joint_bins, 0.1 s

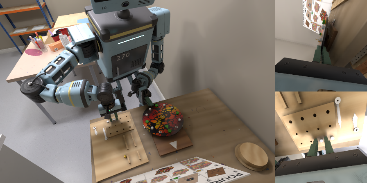R joints 91 64 -85 128 -106 85 -104, 371 -277 31, 0 0 -100, -22 -98 0, 22. L joints 24 4 -64 104 -80 -61 -13, 413 -47 34, 100 -8 0, 0 -1 -100, 6. Torso joints 448. Base. Camera 873 -361 685, -65 33 -69, 51 85 -8

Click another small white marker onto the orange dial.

128 128 128 128 128 128 128 6 128 128 128 128 128 128 128 0 128 128 128 128
